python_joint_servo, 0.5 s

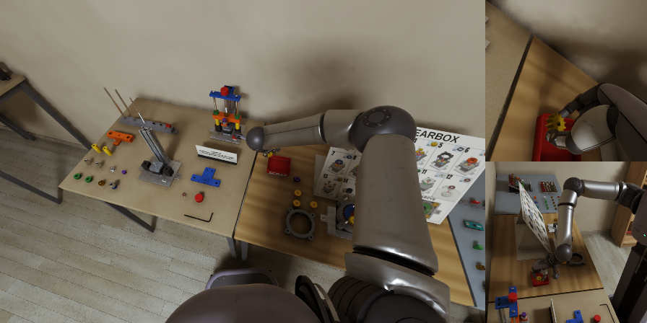R joints 102 25 47 92 64 69 -54, 553 -138 69, 1 0 -100, 67 -74 0, 12, tips 13 22 105, 13 55 105, 5 37 56, -8 34 50. Torso joints 809. Base. Camera 121 -6 669, 55 -4 -83, -7 -100 0
arm.servo_j([1.786, 0.443, 0.816, 1.614, 1.110, 1.210, -0.943])
arm.gripper.move(0.012)
arm.move_thumb(0.013, 0.022, 0.105)
arm.move_index(0.013, 0.055, 0.105)
arm.move_middle(0.005, 0.037, 0.056)
arm.move_ring(-0.008, 0.034, 0.050)
torso.move(0.809)
base.move(0.000, 0.000, 0.000)

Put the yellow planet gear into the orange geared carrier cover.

arm.servo_j([1.823, 0.456, 0.811, 1.747, 1.101, 1.264, -0.855])
arm.gripper.move(0.000)
arm.move_thumb(0.014, 0.029, 0.103)
arm.move_index(0.014, 0.048, 0.104)
arm.move_ring(-0.008, 0.035, 0.049)
